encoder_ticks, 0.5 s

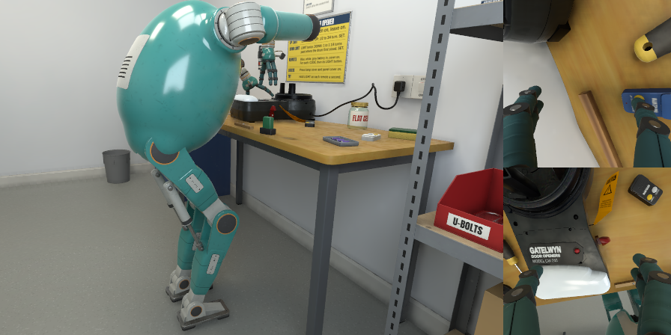R joints 122 15 -68 80 -87 97 12, 419 151 930, 0 0 -100, -19 -98 0, 126, tips 0 -75 145, 12 74 146, -12 74 147. L joints -48 125 41 89 126 -20 -32, 579 456 825, 55 -16 -82, -68 49 -55, 126, tips 0 75 146, 12 -74 147, -12 -74 147. Torso joints 392. Base. Camera -427 -1149 936, 50 83 -26, 86 -51 3
3434,2222,1275,2954,1063,3153,2182,126,0,-75,145,12,74,146,-12,74,147,1503,3470,2520,3062,3477,1819,1689,126,0,75,146,12,-74,147,-12,-74,147,392,0,0,2048

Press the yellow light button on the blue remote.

3435,2220,1274,2951,1063,3153,2180,126,0,-75,146,12,74,146,-12,74,147,1479,3475,2531,3055,3496,1833,1670,126,0,75,146,12,-74,147,-12,-74,147,391,0,0,2048
